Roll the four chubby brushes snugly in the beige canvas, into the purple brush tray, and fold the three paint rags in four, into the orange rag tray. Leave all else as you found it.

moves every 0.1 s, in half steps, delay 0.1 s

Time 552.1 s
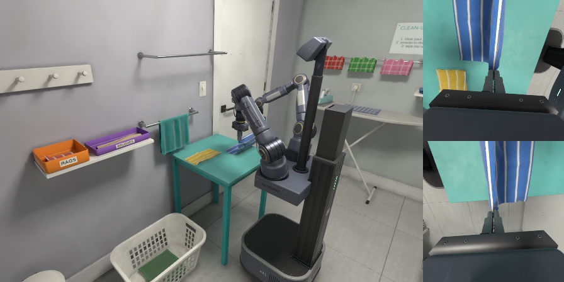C524 R592675677500600499427500568002e654573654 L554675636500600500573500431002e543577569

R535502474 L530504470
R536496472 L530498470
R534494471 L531496468
R534494471 L533494469
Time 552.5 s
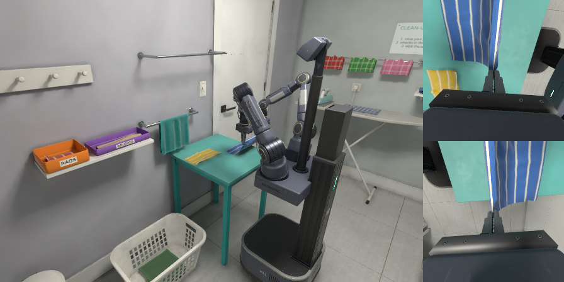C524 R598675672500600499427500568002e657571650 L559675631500600501573500431002e544574567

R533496473 L533496469
R534496471 L531496468
R533496473 L529496469
R523496482 L520498478
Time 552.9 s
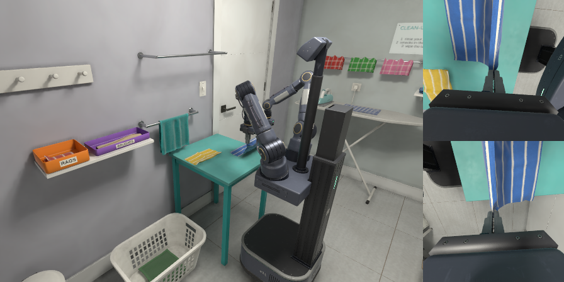C524 R604675666500600499426500568002e661568644 L566674625500600501573500431002e547571564

hold
hold
hold
hold
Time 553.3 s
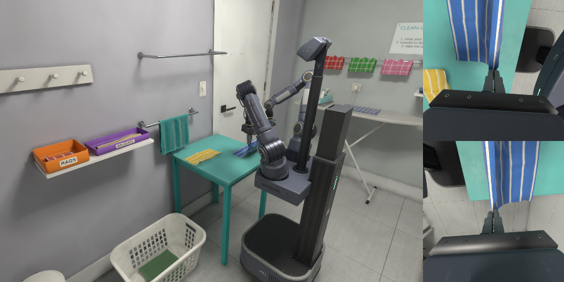C524 R606674665500600499427501568002e662566642 L568674624500600501573500431002e548570562

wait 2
R498508504 L496508498497498501500
R495516507 L493518501
R493522510 L492522503
R493520510 L492522503500498500500
R494520508502498501500 L492522503
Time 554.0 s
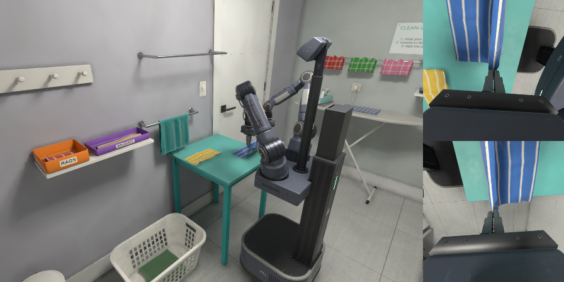C524 R604678666500600499427501568002e660569646 L566678625500600500573500432002e547572566

R492520509 L489522504
R487520514 L486520507
R484518517 L480520511
R481516518 L478518515
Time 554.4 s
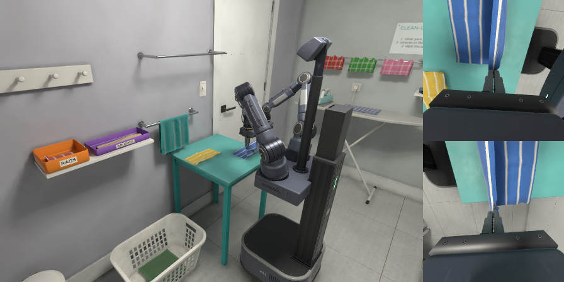C524 R602682669500600499426500567002e657572651 L564682627500600500574500432002e546575569

R481516520 L476518516
R481518520 L476518516
R481518520 L478518517
R481516518e484524528 L478518515
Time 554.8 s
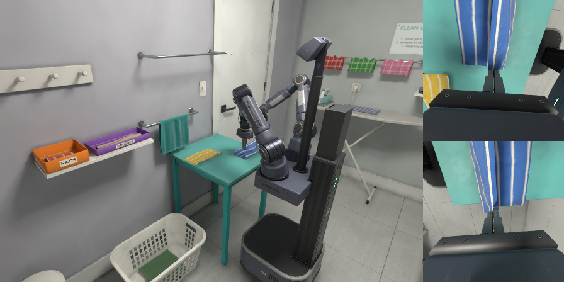C524 R597685673500600499426500567002e654574655 L560685631500600500574500433002e544578571

R481516518 L478520515
R483518519 L478520515
R481520520 L478522515
R481520518 L478522515
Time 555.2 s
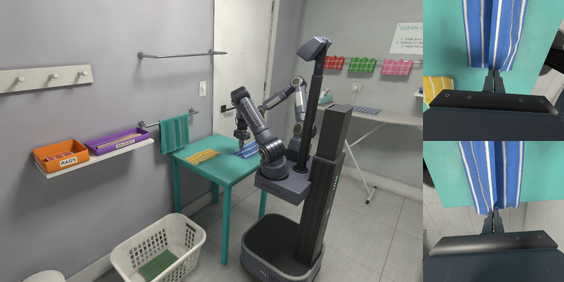C524 R593690677500600499426500567002e649580662 L555690636500600500574500433002e542583576

R482520516 L478522515
R483520519 L478522515
R483520519 L479522513
R487520516 L483520510
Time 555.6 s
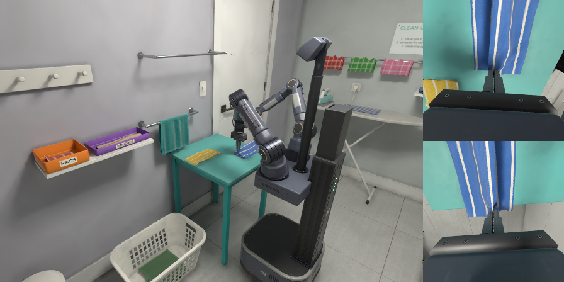C524 R589694681500600499426500567002e646583664 L551694639500600500574500433002e540586579

R488518512 L486518507
R489516510 L486518507
R492516509 L487518505
L492512503
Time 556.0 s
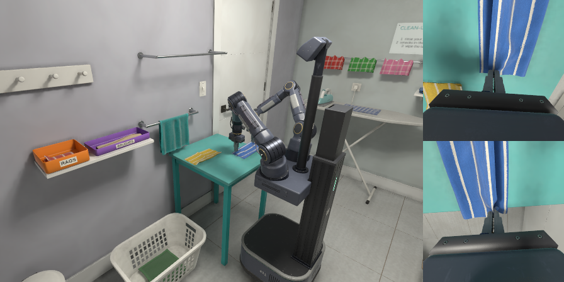C524 R585698683500600499426500567002e642587667 L548698642500600500574500433002e539590581

R501502503
hold
hold
R501506503 L499506497
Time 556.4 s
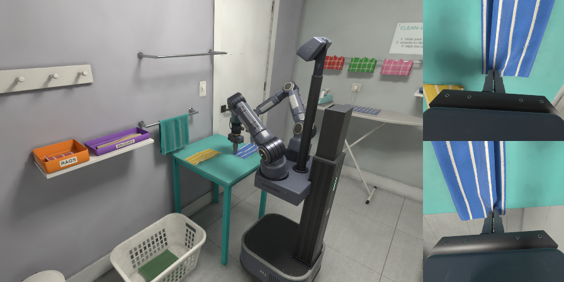C524 R584699684499600500426500567002e641589668 L547699643500600500574500433002e539591582

R498512506501500498510 L496512498500500500510
R498510506501500498507 L496512498500500500507
R498502504 L496504498
hold
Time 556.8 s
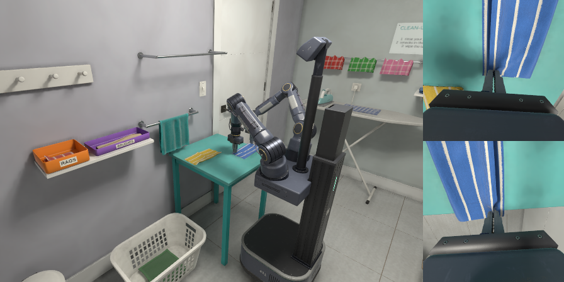C524 R584701686500600500426500567002e640590669 L546701643500600500574500433010e538592583

hold
hold
R501500498500500500508 L501500498500500500508
hold
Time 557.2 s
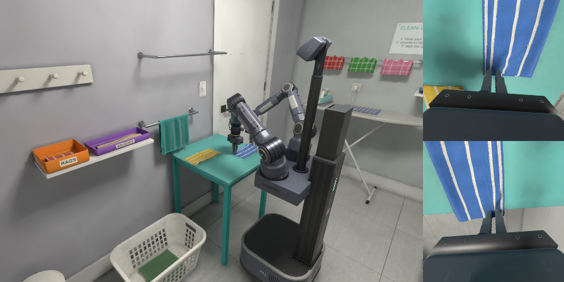C524 R584701686500600500426500567008e640590669 L546701643500600500574500433008e538592583

hold
L500498500
hold
hold
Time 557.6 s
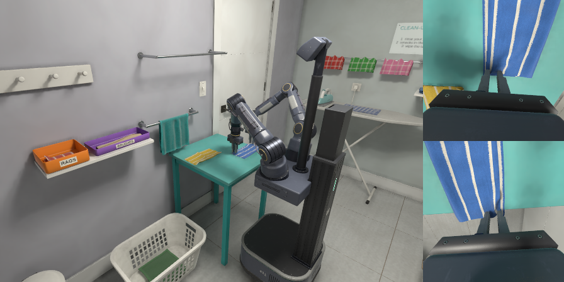C524 R584701686500600500426501567016e640590669 L546701643500600500574500433016e538592583

R498498499
R497496501 L498498499
R495494502500500500504 L496496500500500500504
R495492502 L495494502
R495492502502500501505 L495492502
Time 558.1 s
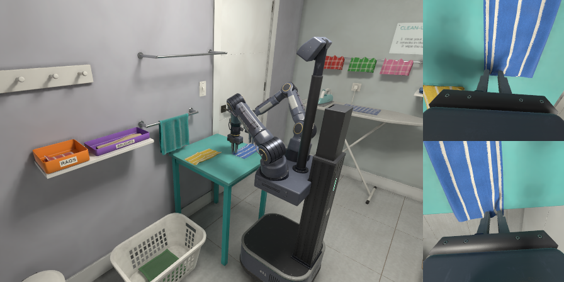C524 R583700686500600499426501567016e640590669 L545700644500600500574499433020e538593583

R497484503 L495484502
R497476503500500500507 L495474502502500501503
R495470502 L497470503
R496470500 L497472501500500500500
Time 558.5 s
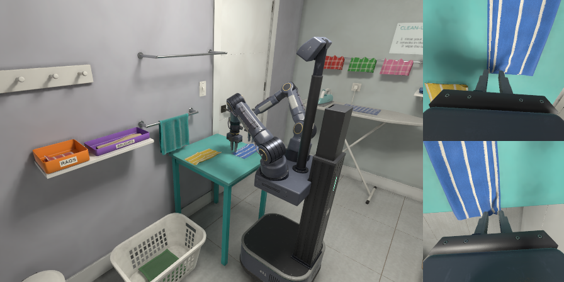C524 R582697687500600500426500567023e640589668 L544697645500600500574500433023e538591581

R495470502 L497472503
R495472502500502500504 L495472502500496500504
R497478497500514500500 L490476498500486500500
R499482493500526500503 L483480495500472500503
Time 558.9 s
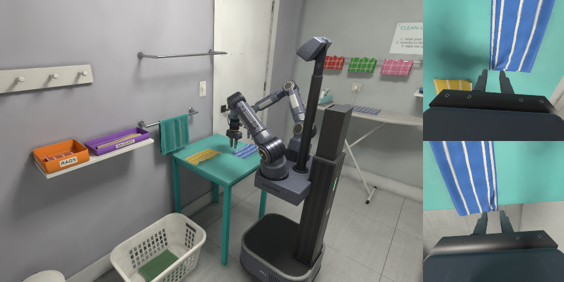C524 R581692688500600500426500568027e641587667 L543692646500600500575500433027e538589580

R498484488500534500500 L475480492500466500500
R496482483500536500503 L472478490500464500503
R495482481502536501500 L466480488500464500500
R494482478502536501503 L462482488500466500503
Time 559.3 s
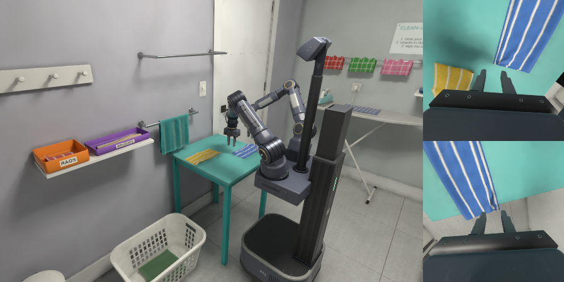C524 R580688686500600500446500584033e640583663 L538687644500600500589500455033e538586577

R496486474500534500500 L457484488500466500500
R495488472500534500503 L454486487500464500503
R494490469500536500500 L452490486500464500500
R493492466498536499503 L450492485500466500503
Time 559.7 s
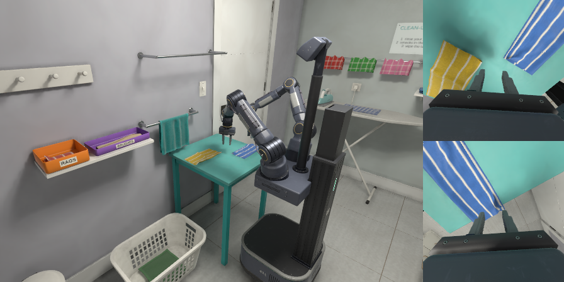C524 R579685681499600500470500595039e639579660 L528684642500600500598500480039e537585575

R491494466500534500500 L446494483500466500500
R493496466500534500503 L446496483500466500503
R493498465500536500500 L446500483499466502500
R493500465500536500503 L445502485499464502503
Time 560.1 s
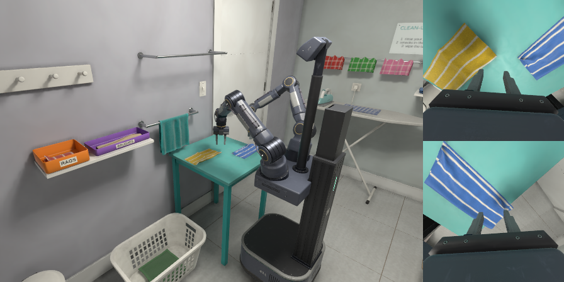C524 R577684674500600500492500600045e637577657 L518683639501600500600499502045e534586573

R493502466500534500500e488496493 L448504484500464500500
R492502468500534500503 L448504484502466501503
R493504466500536500500 L450506485502466501500
R492504468500534500503 L454506487500466500503
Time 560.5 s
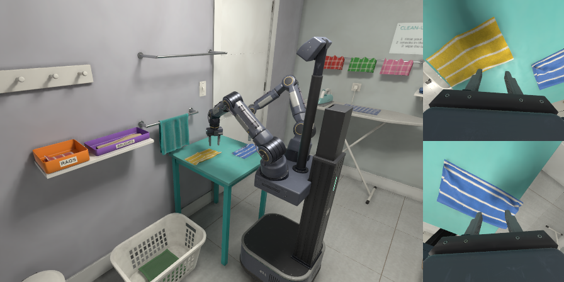C524 R576685668500600500518500598051e635576655 L507684637500600500596500528051e532588572

R495504472500534500500 L455506487500464500500
R495504472500536500503 L457508488500464500503
R496504474500536500500 L462506488500466500500
R496504479500534500503 L465506489500466500503
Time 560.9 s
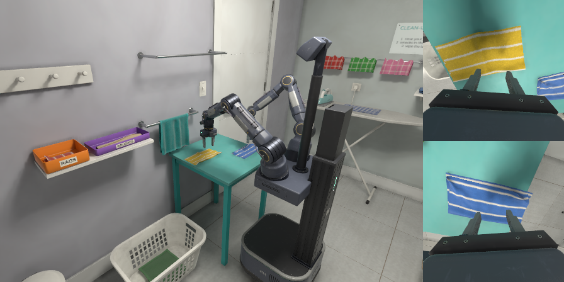C524 R574686661500600500546500589057e630574651 L496686634500600500584500554057e528591573

R497504481500534500500 L469506491499464502500
R496504483500534500500 L477504492500466500500
R498500490500520500500 L489500495502480501500
hold
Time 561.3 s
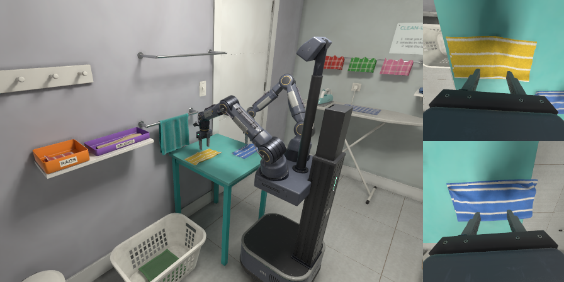C524 R573687658500600500565500576060e628573649 L490687633501600500570500572060e528593573

R503498499
hold
hold
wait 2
R502500501 L502500501
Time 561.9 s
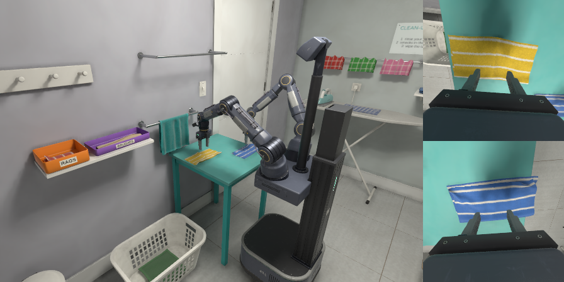C524 R573687657500600500567500574060e628573649 L489687632500600500568500574060e528593573

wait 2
R501498498
hold
L501504498
L501514498
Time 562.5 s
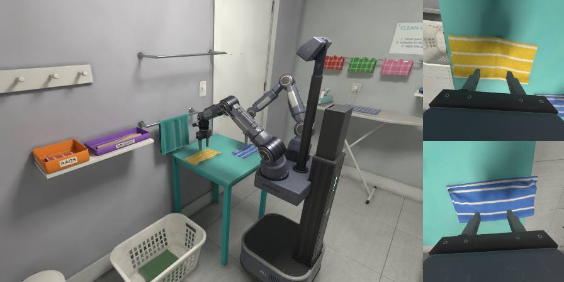C524 R573687657500600500567500574060e628573649 L490688633500600500568500574060e528593573

L502526496500502500503
L502534496
L501538498
L499540497
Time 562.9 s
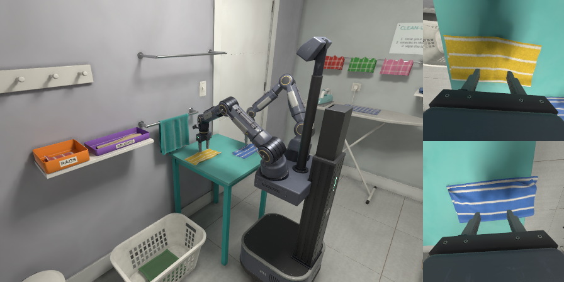C524 R573687657500600500567500574060e628573649 L490694632500600500568500573063e526596575

L501538498
L501530498
L501522498500502500500
L501514498
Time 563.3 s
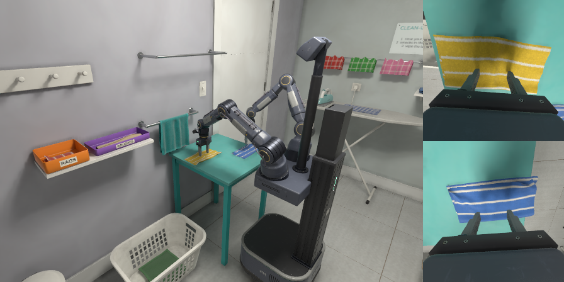C524 R573687657500600500567500574060e628573649 L490701632500600500568500573063e525599576

L500510500
L500510500
L501510498
L501508498
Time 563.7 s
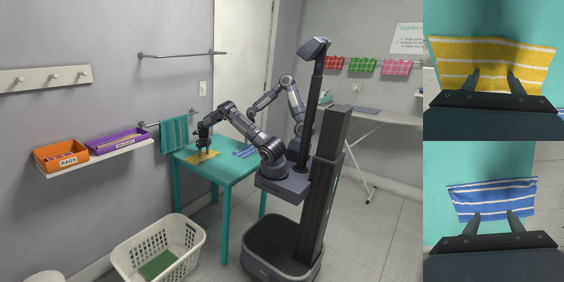C524 R573687657500600500567500574060e628573649 L489704632500600500569500572063e525601577

L501506498
hold
hold
L501506498500500500497
hold
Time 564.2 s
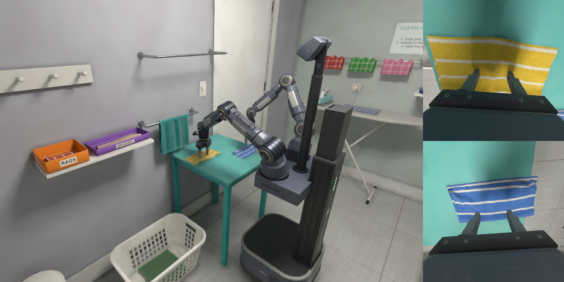C524 R573687657500600500567500574060e628573649 L489704633500600500569500573063e524602577

hold
hold
L502506496500500500495
hold
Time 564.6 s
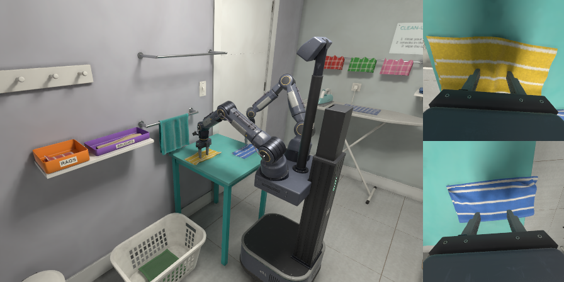C524 R573687657500600500567500574060e628573649 L489704633500600500569500573056e524602577

hold
hold
L503506497500500500496
hold
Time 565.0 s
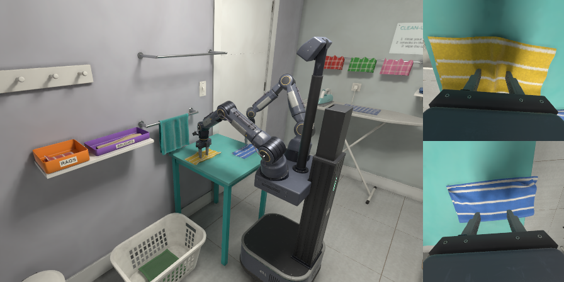C524 R573687657500600500567500574060e628573649 L489704633500600500569500573052e525602577

hold
hold
L502506496499500497496
hold
hold
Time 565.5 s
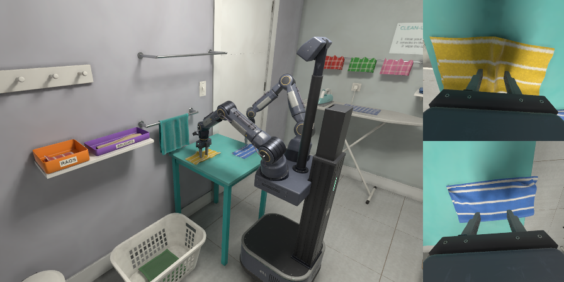C524 R573687657500600500567500574060e628573649 L489704633500600500569500573048e524602577

hold
L503506497500500500496
hold
hold
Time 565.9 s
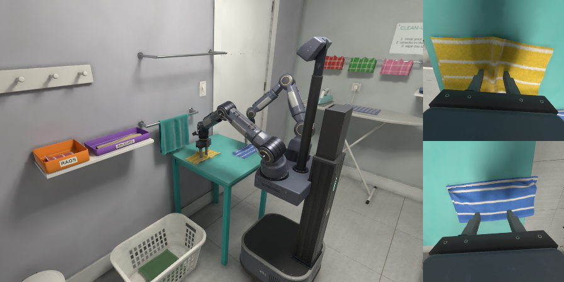C524 R573687657500600500567500574060e628573649 L489704633500600500569500573044e524602577

hold
hold
hold
L503506497500500500495
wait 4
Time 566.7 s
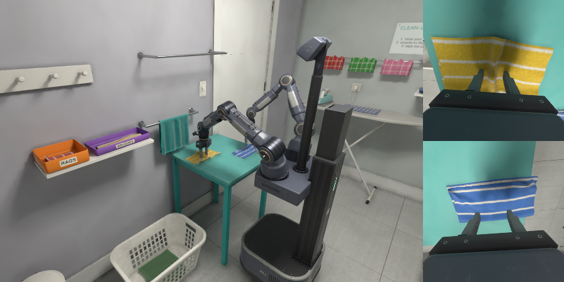C524 R573687657500600500567500574060e628573649 L489704633500600500569500573039e525602577

hold
L502506496498500499496
hold
hold
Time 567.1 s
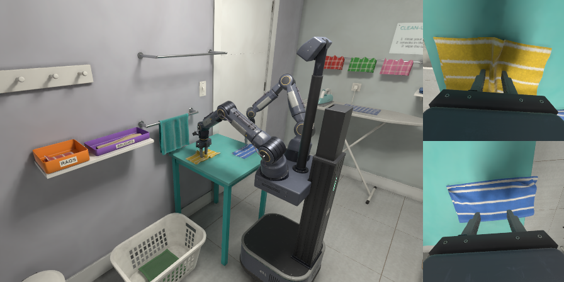C524 R573687657500600500567500574060e628573649 L489704633500600500569500573036e525602578

hold
L502506496500500500496
hold
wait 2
L502506496500500500495
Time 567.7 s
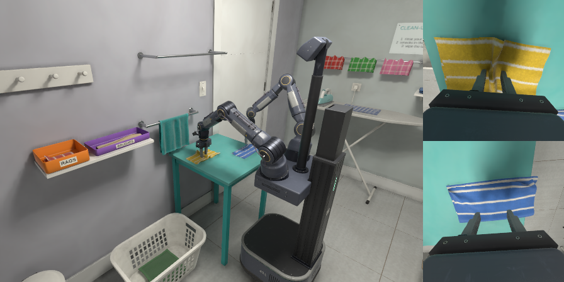C524 R573687657500600500567500574060e628573649 L489704633500600500569500573032e525602578

hold
hold
hold
L503506497500500500496
hold
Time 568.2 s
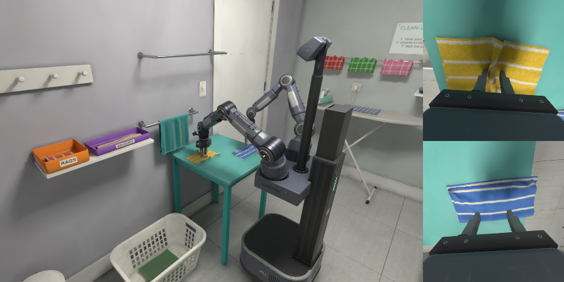C524 R573687657500600500567500574060e628573649 L489704633500600500569500573028e525602578

hold
hold
L502506496498500499495
hold
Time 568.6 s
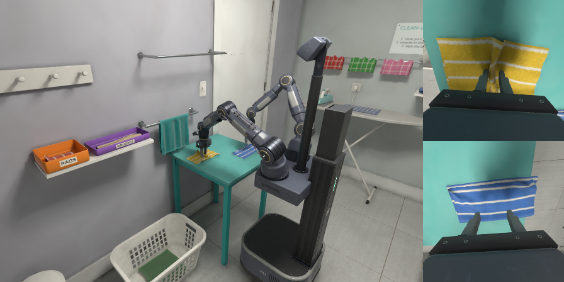C524 R573687657500600500567500574060e628573649 L489704633500600500569500573020e525602578

hold
hold
L502506496500500500496
hold
hold
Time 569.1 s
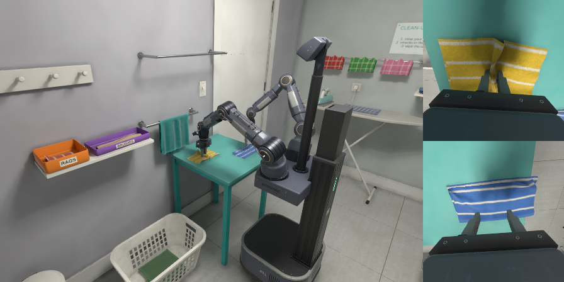C524 R573687657500600500567500574060e628573649 L489704633500600500569500573016e525602578

hold
L502506496500500500495
hold
hold
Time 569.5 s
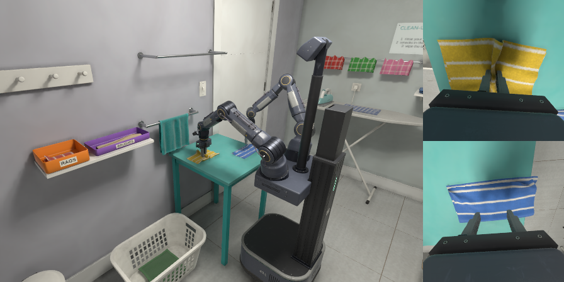C524 R573687657500600500567500574060e628573649 L489704633500600501569500572013e525602577

hold
L502508494498500499495
hold
L502508496498500499497
hold
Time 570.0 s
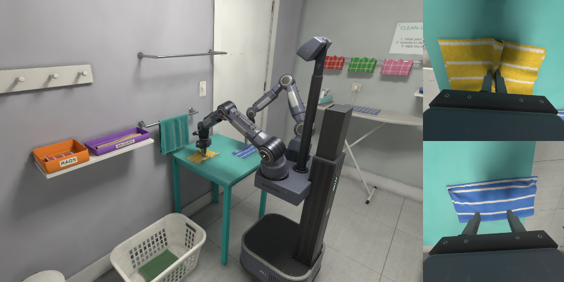C524 R573687657500600500567500574060e628573649 L489704633500600500569500572004e525602578

hold
hold
L502506496500500500497
hold
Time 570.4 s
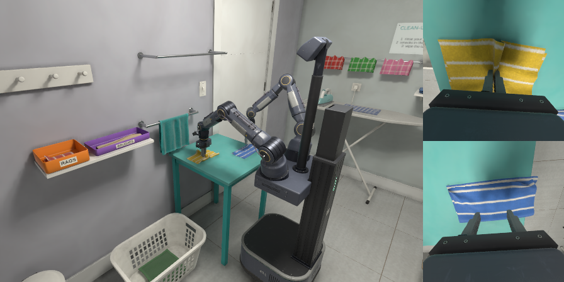C524 R573687657500600500567500574060e628573649 L489704633500600500569500573003e525602578

hold
L503506497500500500504
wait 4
R501510498
R501522498500502500503
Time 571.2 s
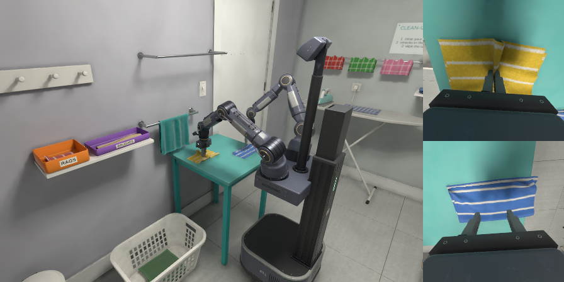C524 R573687657500600500567500574060e628573649 L489704633499600500569500573003e525602577

R503532499500502500503
R501536498
R501538498
R501540498
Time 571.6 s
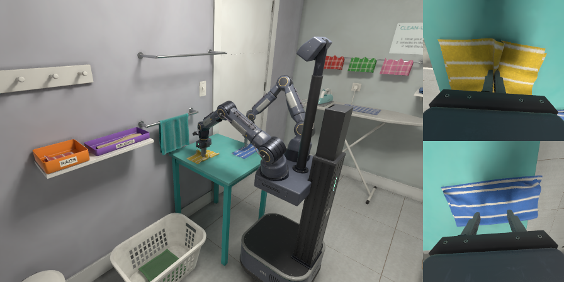C524 R573695657500600500567500574063e623577651 L489704633499600500569500573003e525602577

R500534500
R500526500
R501518498
R501512498
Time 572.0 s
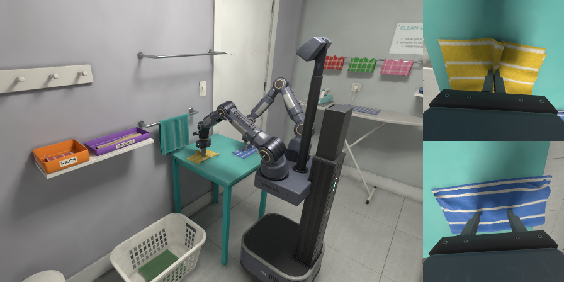C524 R573701657500600500567500574063e619580652 L489704633499600500569500573003e525602577

R501510498
R502510501
R500510500
R501508498
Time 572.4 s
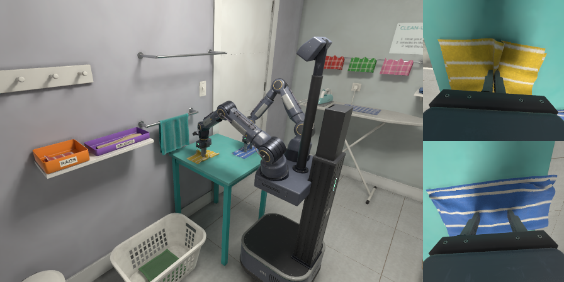C524 R573704658500600500567500574063e617581653 L489704633499600500569500573003e525602577

R501506498
hold
R501506498500500500496
hold
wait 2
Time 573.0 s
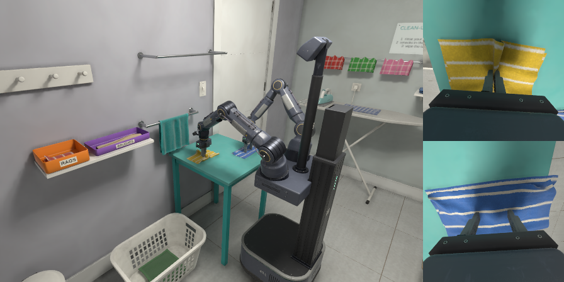C524 R573704658500600500567500574060e617581653 L489704633499600500569500573003e525602578

hold
hold
R501506498500500500496
hold
hold
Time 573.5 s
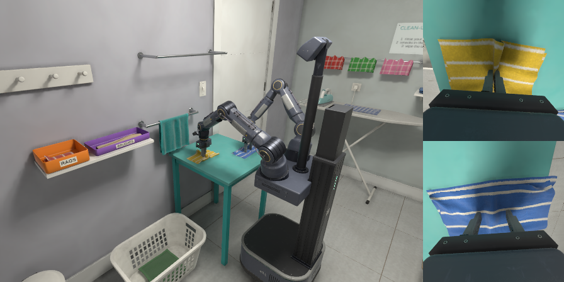C524 R573704657500600500567500574055e617581653 L489704633499600500569500573003e525602578

hold
R503506499500500500496
hold
hold
hold
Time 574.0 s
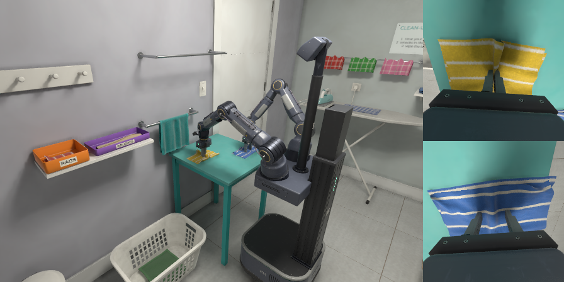C524 R573704657500600500567500574052e617581653 L489704633499600500569500573003e525602578

R503506499500500500495
hold
hold
hold
R503506499500500500496
